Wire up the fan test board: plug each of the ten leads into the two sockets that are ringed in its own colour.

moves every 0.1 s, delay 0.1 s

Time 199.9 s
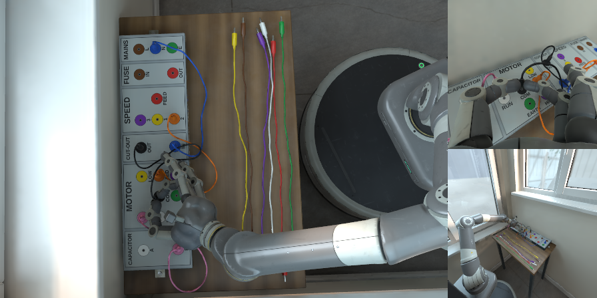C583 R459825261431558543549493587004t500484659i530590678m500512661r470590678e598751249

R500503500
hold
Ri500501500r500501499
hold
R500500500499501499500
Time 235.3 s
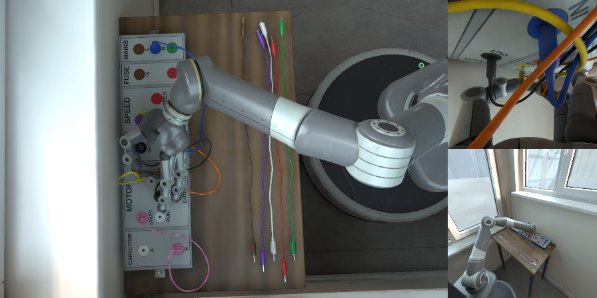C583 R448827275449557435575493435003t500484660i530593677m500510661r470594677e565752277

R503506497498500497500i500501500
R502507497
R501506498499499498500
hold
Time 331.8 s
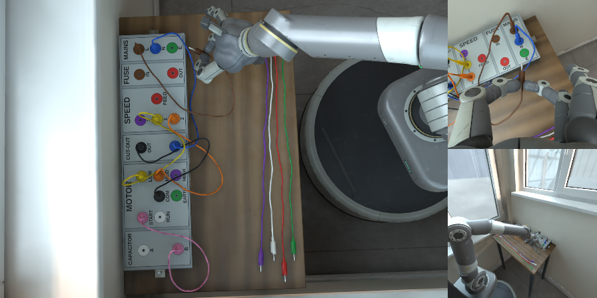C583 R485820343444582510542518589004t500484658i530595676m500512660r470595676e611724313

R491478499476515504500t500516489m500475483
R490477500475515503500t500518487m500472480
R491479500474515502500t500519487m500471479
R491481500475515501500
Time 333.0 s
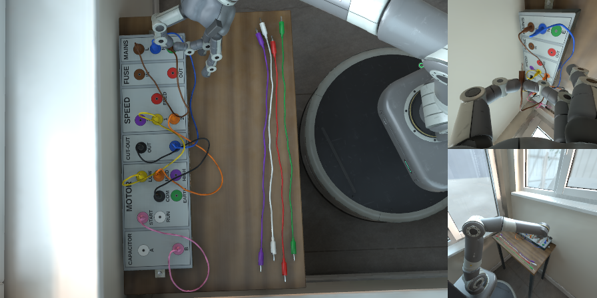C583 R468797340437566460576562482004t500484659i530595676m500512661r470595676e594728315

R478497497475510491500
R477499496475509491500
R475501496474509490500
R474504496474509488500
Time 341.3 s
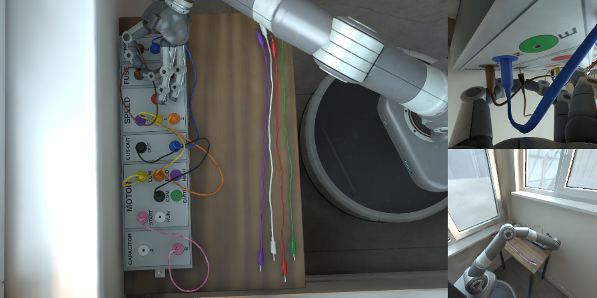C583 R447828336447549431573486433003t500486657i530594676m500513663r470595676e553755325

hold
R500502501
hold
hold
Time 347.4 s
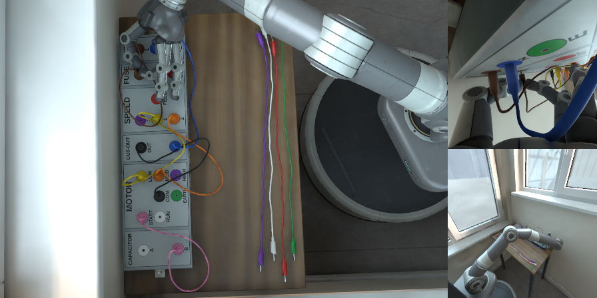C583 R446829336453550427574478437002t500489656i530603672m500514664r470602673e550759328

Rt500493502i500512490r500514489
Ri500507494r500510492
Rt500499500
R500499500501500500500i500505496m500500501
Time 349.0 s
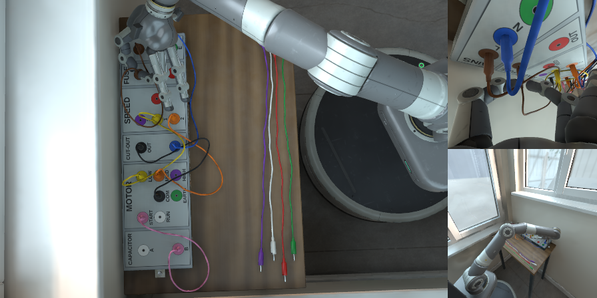C583 R446827334462571441574484434012t500481658i530625657m500517660r470625657e551757319

Rm500495500
Rt500498500m500495500
Rt500505497i500498502m500492495r500498502
Rt500513492i500493506m500479486r500495504
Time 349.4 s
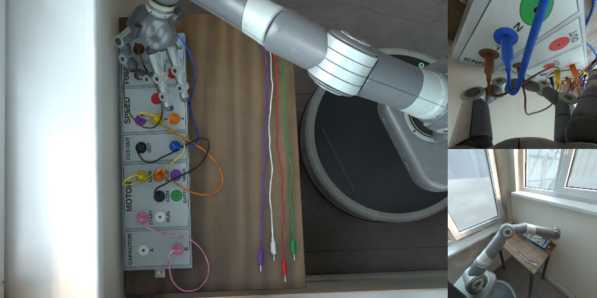C583 R446827334462571441573484434006t500483658i530625657m500512661r470625657e551757319

Rt500522486m500470476r500493506
Rt500523485i500492506m500468474r500493506
R500500498500500500500i500492506r500492506
R500501498t500524484i500492506m500467473r500492506
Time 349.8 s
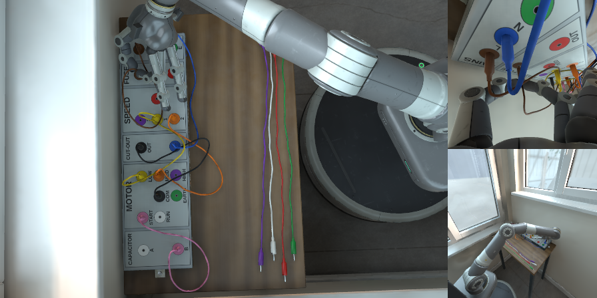C583 R446827334462571441574485434004t500483659i530616664m500511661r470617664e551757319

R501502498i500492505r500492506
R501504498i500492505r500492505
R500506498i500492505m500466473r500492505
R500508498i500492505
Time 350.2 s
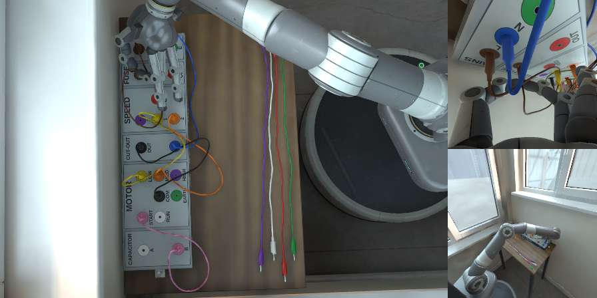C583 R446827334461571441574485434004t500484659i530607670m500512661r470608670e551756319

R501510499i500492505r500494503
R501512499
R501514498i500496502r500495503
R501516498r500495502
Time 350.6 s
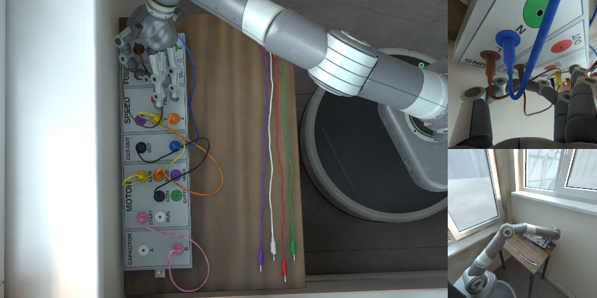C583 R445827334461571441574486434004t500485658i530599675m500512661r470601673e551757319

R500517498
R500514498
Ri500499500r500497501
hold
hold
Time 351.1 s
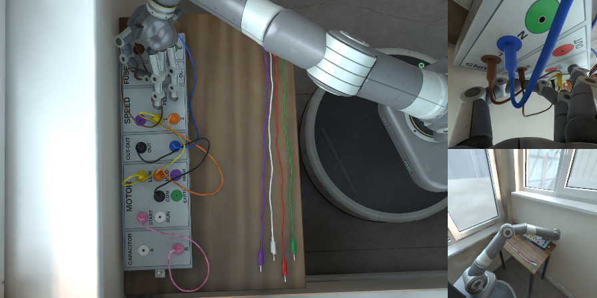C583 R445829334461571441574485434004t500484658i530596676m500512661r470595676e550757319

R501506497i500498501
R502500497i500499500m500466473
R502499497t500517489i500507497m500474481r500508496
Rt500506495i500517491m500491492r500517491
Rt500497499i500527483m500504498r500523487
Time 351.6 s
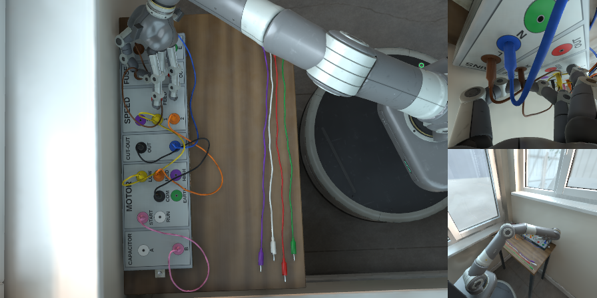C583 R446829334462571441573485434004t500484659i530596676m500511661r470596676e551757319

R501500497t500496499m500507499r500517489
Ri500512491m500508500r500515489
Rt500498500i500506495m500505501r500506495
Rt500498500r500509492
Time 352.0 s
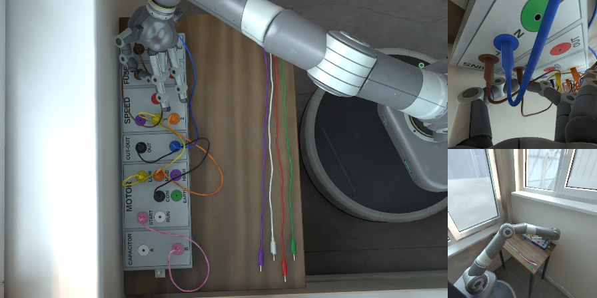C583 R446829334462571441574484434012t500481658i530622660m500516659r470617664e551757319

R501499501t500499500r500505496
R504492506m500499500r500503497
R508483513t500501500
R507479521
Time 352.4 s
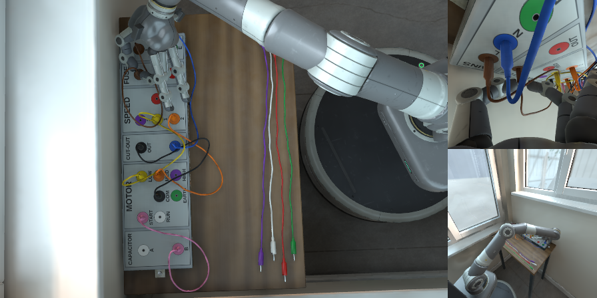C583 R447827334462571441574484434015t500479658i530624657m500518660r470624658e551756319

R503478525
R499477529
R500477527
R509485508501498500500
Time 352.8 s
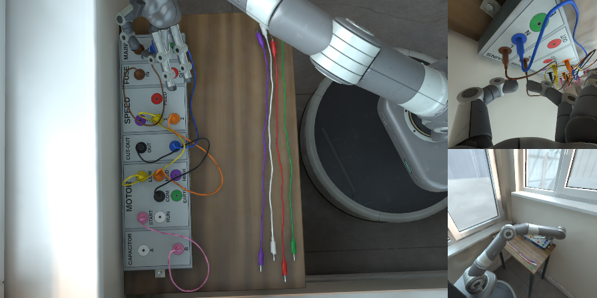C583 R448817345462571441574484434014t500480658i530625657m500517660r470625657e552757326

R518493483501495500500
R524496461502493499500
R527499451502493499500
R529500446502492499500
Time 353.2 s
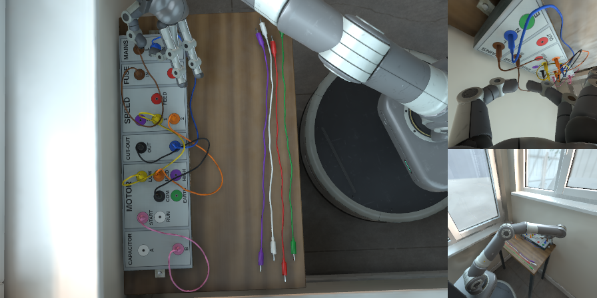C583 R455813340466572440577485438014t500480658i530625657m500517660r470625657e557751323

R530499447503491498500
R528500448503490498500
R528500448502489498500
R528500448502489498500
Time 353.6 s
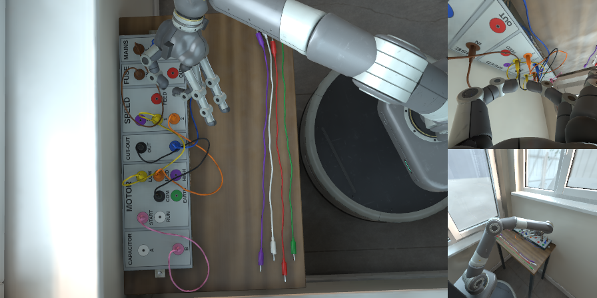C583 R468813317474575439584487448014t500480658i530625657m500517660r470625657e569740311

R528499447502489498500
R529499446502488498500
R528500447502488498500
R527500448501489499500
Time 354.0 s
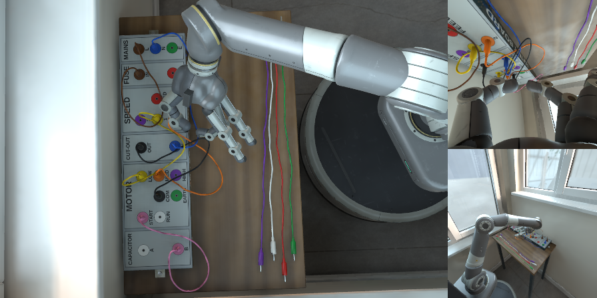C583 R481813293486577438592486463014t500480658i530625657m500517660r470625657e580734304

R528500448501489499500
R528499448500489498500
R528500448500489498500
R528500447500489499500
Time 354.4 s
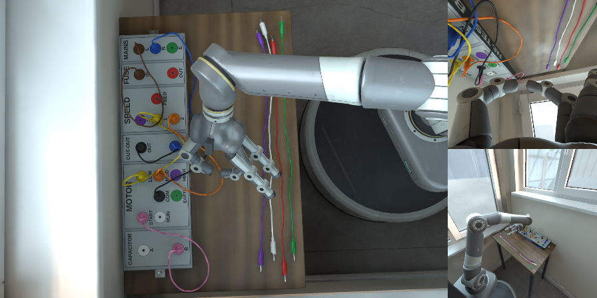C583 R494813270498578438596485478014t500480658i530625657m500517660r470625657e589730300

R528499447500490499500
R528500447500491499500
R528502448500491499500
R526511452499492499500
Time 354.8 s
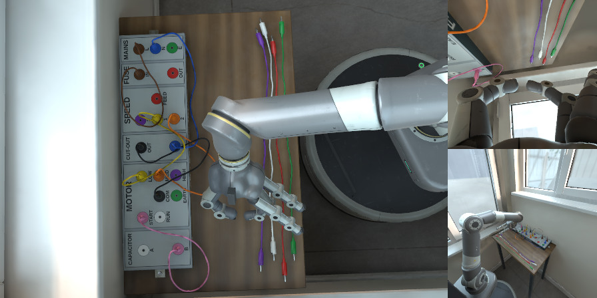C583 R507813247508578438598484493014t500480658i530625657m500517660r470625657e595729297

R523523459499493499500
R515535472499495499500
R509540484
R503532494
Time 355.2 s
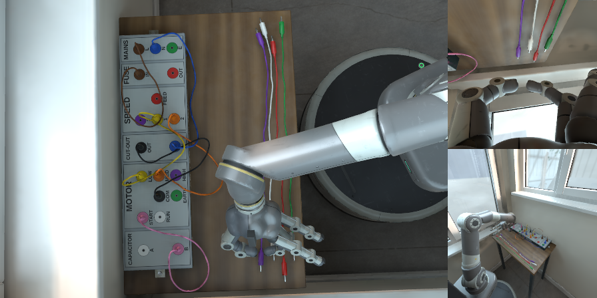C583 R517822229516578439598483504014t500480657i530625657m500517660r470625657e594730292

R501520499500500500500
R500509501
hold
hold
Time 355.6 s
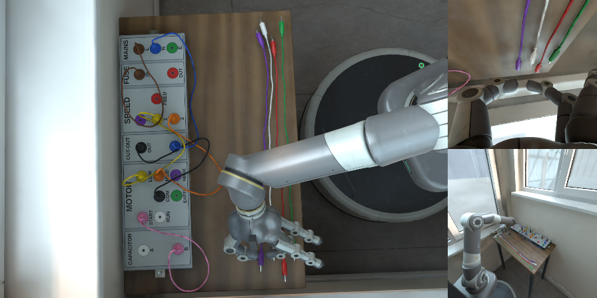C583 R517832227516578439598482504014t500480657i530625657m500517660r470625657e591732289

R500500500
R500501500
R500507500503499500500
R500514499506498500500
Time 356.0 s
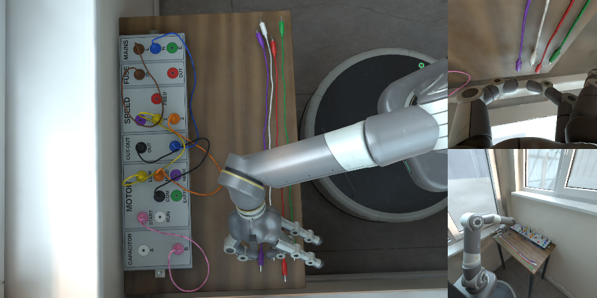C583 R518833227516578440598483504014t500480657i530625657m500517660r470625657e591732289

R500519499505498500500
R500520500
R500517500501500500500
R500512500
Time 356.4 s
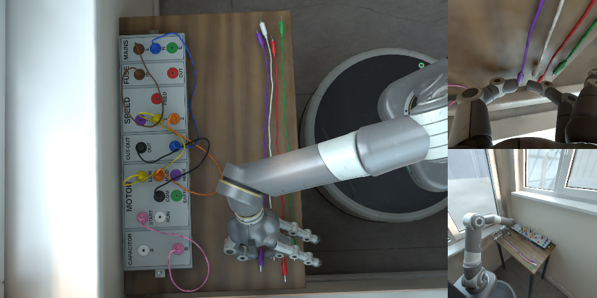C583 R517841227518581445598482505014t500480657i530625657m500517660r470625657e588734285

R500507500
hold
R500501501
Rt500503501m500497501
Rt500504501m500496501
Rm500496501
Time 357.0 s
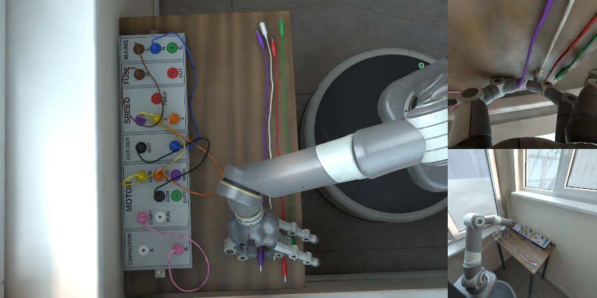C583 R517843227518582445598482505012t500481657i530625657m500517660r470625657e587735284

Rt500504500m500495500
Rt500504500m500495500
Rt500499500m500499499
Rt500503497i500498502m500492495r500497503
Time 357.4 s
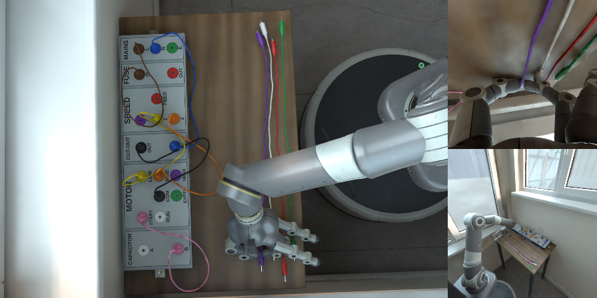C583 R517843227518582445598482505004t500485658i530625657m500513661r470625657e587735284

Rt500507495i500495505m500486491r500493506
R500500500t500510493i500492507m500482488
R500495500i500492507m500482489r500492506
R500488500t500510494i500492506m500483490r500492506
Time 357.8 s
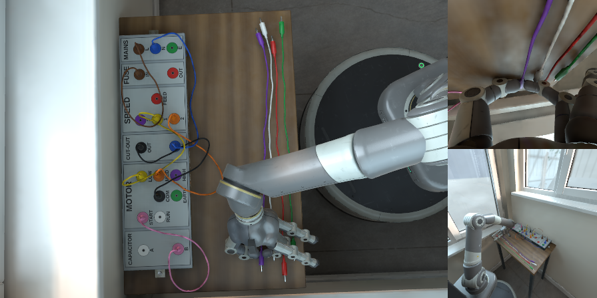C583 R517843227518582445598482505004t500484658i530620661m500512660r470619662e587735284

R500481500t500507496i500491506m500489494r500492506
R500479500t500505497i500492506m500491496r500492505
R500480500i500492505r500492505
R500483500i500493504r500492505
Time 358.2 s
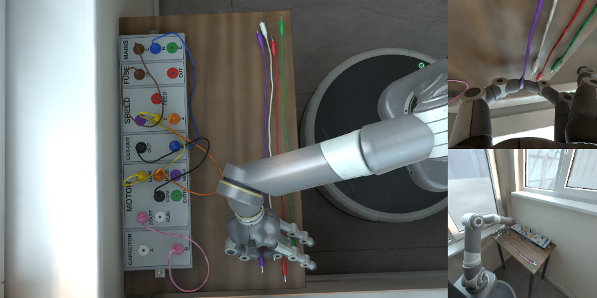C583 R517836227517582445598482505004t500484658i530610668m500512660r470610668e590733286

R500489500i500499501r500492505
R500495500m500491495r500492504
R500498500
hold
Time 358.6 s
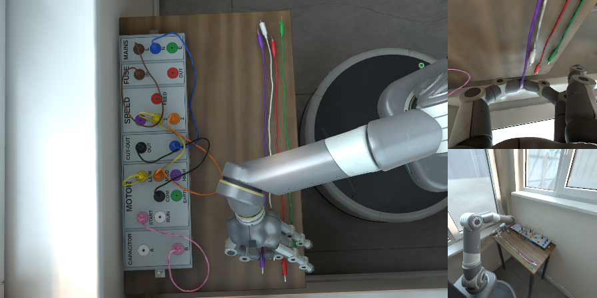C583 R518831227518582445598482505004t500484658i530603673m500512660r470601674e591732288

Rr500496501
hold
R499498500500499501500t500506496m500490494r500498501
R497489502501499503500t500508495m500487492
R494477504503499504500
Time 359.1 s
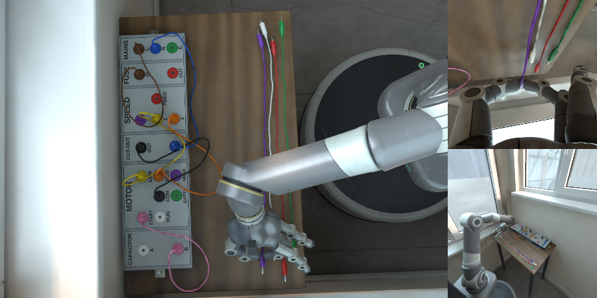C583 R517831227517582445598483506004t500484658i530606672m500512660r470595676e592732288

R491465506505497507500t500509495m500486492
R487457508508496510500
R484453511510495513500t500510495m500484491
R479454514511494515500t500512493m500481489
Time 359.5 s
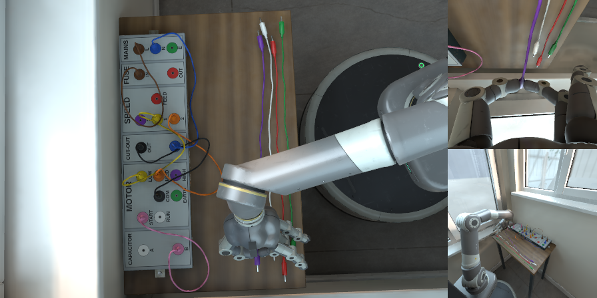C583 R513817230510587452599493509004t500484658i530606671m500512660r470595676e597729291

R472467523513493515500t500514492m500479487
R469483533514492515500t500515490m500476484
R476494542515492515500t500517488m500474481
R486498549517492515500t500519487m500472479
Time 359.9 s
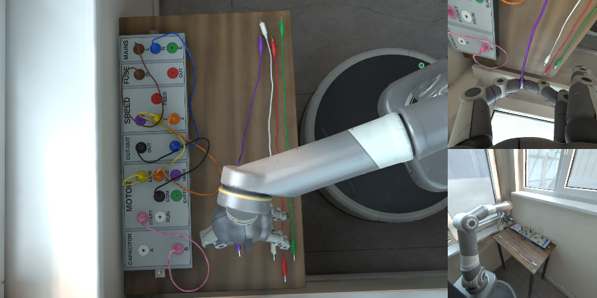C583 R500802243491596472596515522004t500485658i530606671m500512661r470595676e600728294

R492500552519491515500
R492502553520490515500
R492501553521490514500
R493501554522491513500
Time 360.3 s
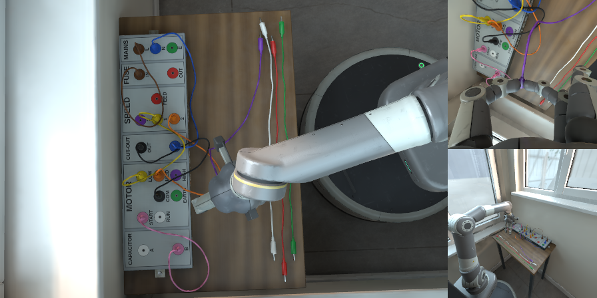C583 R495802266471596496587528542004t500485659i530606671m500512661r470595676e609725302

R492502554522492512500
R491502553523492511500
R486502550523493509500
R478502545523494508500
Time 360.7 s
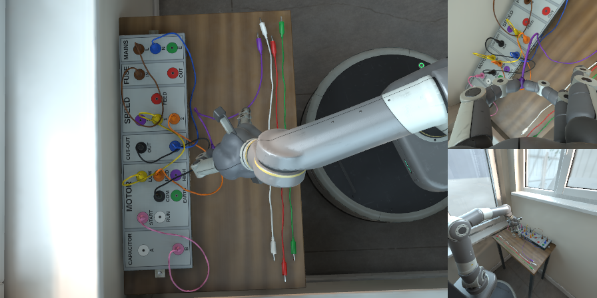C583 R491802288456588518576526559004t500485659i530606671m500512661r470595676e614724307

R465503534523494507500
R454502523522494507500
R448502513521496506500
R447502507519497505500
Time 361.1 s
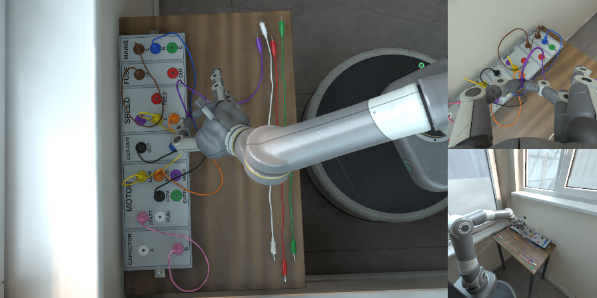C583 R476802304444572540568512573004t500485659i530606671m500512661r470595676e607725301

R446504503518497504500
R450507503516497504500
R464518503511498503500
R481526502506499502500
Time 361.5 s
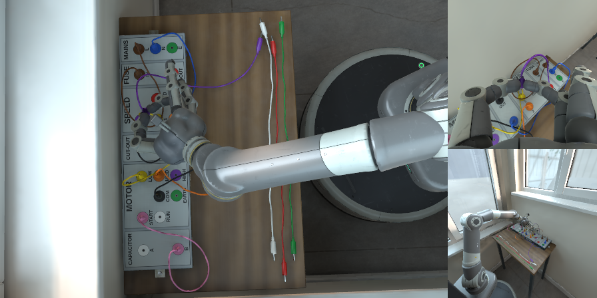C583 R453802306438556555564496577004t500485659i530606671m500512661r470595676e589734284

R492524501
R498519500
R501511500t500516489i500501499m500476483r500498501
Rt500512492i500499501m500480488r500494502
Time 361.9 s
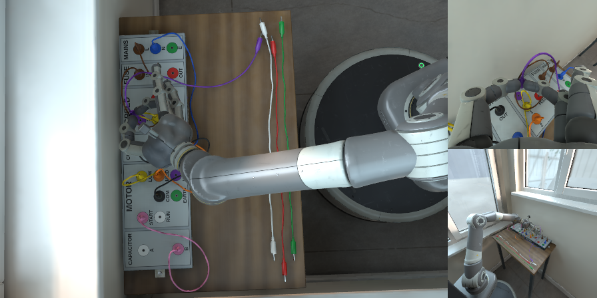C583 R448812307437552557564493577004t500485659i530606671m500512661r470595676e583739278

R500500500t500509494m500486492
Ri500502499r500498501
Rr500502499
hold
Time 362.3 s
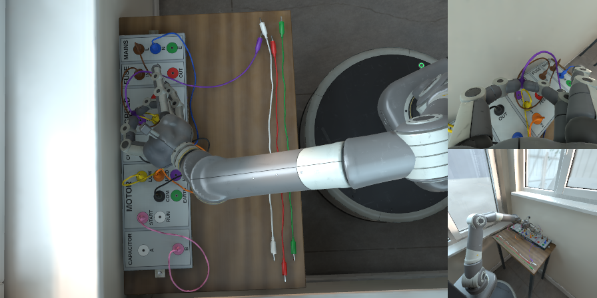C583 R448813307437552557563493577004t500485658i530605672m500512661r470590678e583739278

R499502499i500501499r500503499
R498505495
R498510494
R499515496500500501500e497507488
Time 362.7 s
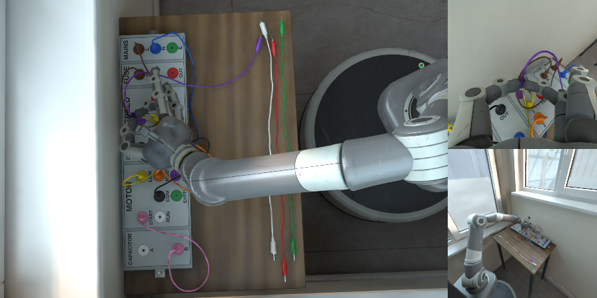C583 R447814305437552557563493577004t500485658i530603673m500512661r470594677e582740277

R500516499e499510481
R500513500t500510494i500505496m500484491e500510480
R500509500e500508484
R500507500e500506490
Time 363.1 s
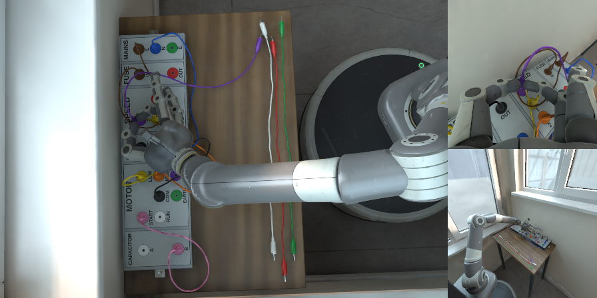C583 R447820305436552557563493577004t500485659i530602674m500512661r470594677e581744270

R501505502e500504495
R502503504t500511494m500483490e501502496
R502504505t500513492m500480487r500501500e501502495
R501507503t500515491m500478485e500505491
